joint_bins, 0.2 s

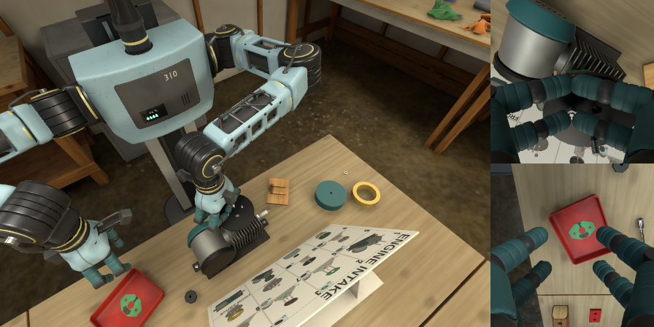R joints 119 67 -108 118 104 -92 49, 411 -266 216, 0 0 -100, 100 0 0, 41, tips 18 -29 131, 19 29 131, -19 28 131, -19 -29 131. L joints 100 13 -94 92 99 -88 17, 430 -24 181, 0 0 -100, -47 88 0, 0, tips 19 6 109, 19 -7 109, -19 -9 110, -19 8 109. Torso joints 653. Base. Camera 706 -87 723, -54 28 -79, 54 84 -7

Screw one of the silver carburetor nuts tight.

128 128 128 128 128 128 128 95 128 128 128 128 128 128 128 128 128 128 128 128 128 128 128 128 128 128 128 0 128 129 128 128 128 128 128 128 128 128 128 128 128 128 128 128
